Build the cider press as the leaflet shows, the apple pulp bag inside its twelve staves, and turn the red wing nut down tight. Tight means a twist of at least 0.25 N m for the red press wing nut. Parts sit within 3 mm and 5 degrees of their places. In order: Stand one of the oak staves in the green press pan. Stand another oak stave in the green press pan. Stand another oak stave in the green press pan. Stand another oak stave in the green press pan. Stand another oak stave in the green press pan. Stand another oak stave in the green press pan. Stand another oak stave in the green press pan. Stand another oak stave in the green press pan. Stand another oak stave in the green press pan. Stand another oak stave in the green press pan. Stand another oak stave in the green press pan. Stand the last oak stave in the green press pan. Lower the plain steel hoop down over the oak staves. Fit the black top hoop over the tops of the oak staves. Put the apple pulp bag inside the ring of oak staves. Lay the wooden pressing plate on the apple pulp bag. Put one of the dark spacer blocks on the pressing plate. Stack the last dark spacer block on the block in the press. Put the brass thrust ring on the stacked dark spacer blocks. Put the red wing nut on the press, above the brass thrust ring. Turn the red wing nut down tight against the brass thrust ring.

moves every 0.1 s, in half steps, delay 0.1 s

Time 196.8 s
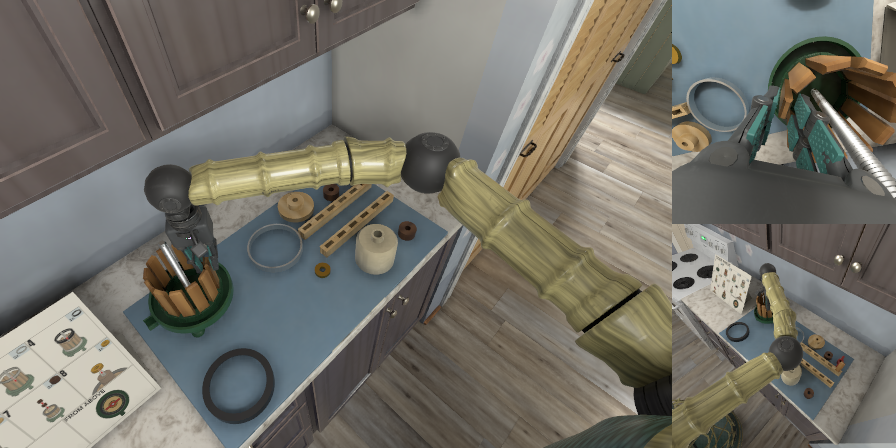C552 R426685369500600500403500477026e546628388

R499496497
R499482497
R500468500
R505462503
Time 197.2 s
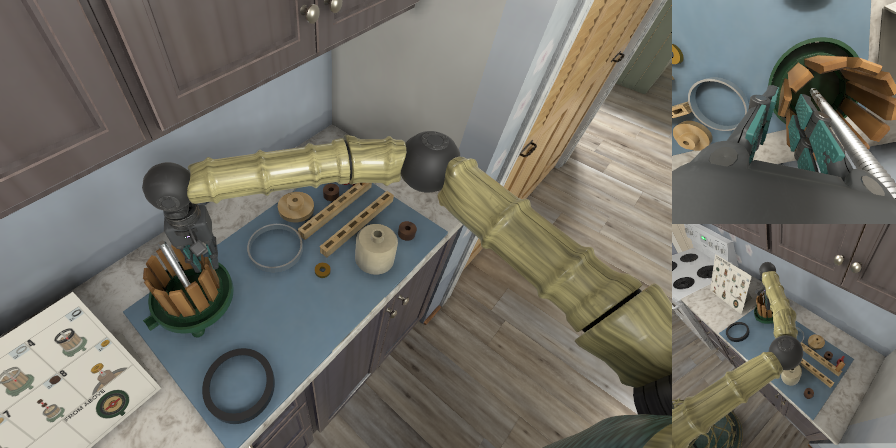C552 R426683369500600500403500477026e546627388

R511466509500502500500
R527478529504508500500
R545492548507514500500e546500529
R564502564509520501500e565504539
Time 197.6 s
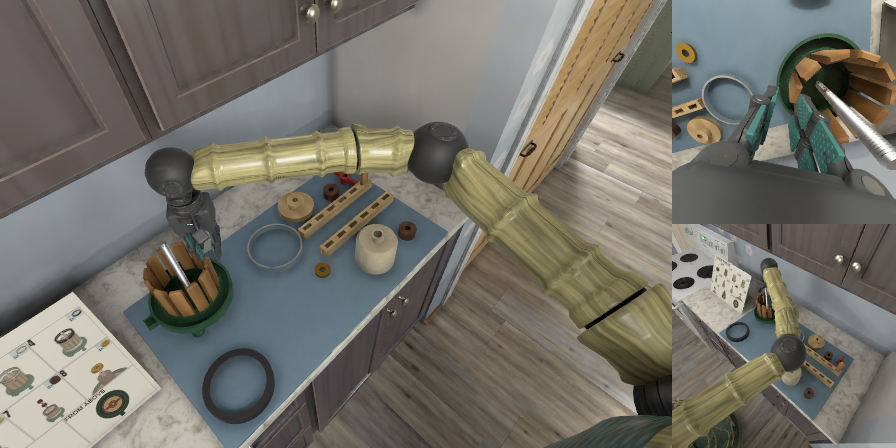C552 R430677374500600503402500481026e549623390

R572508574511522502500
R574506578512522500500
R573506575512522500500
R573508575512522500500
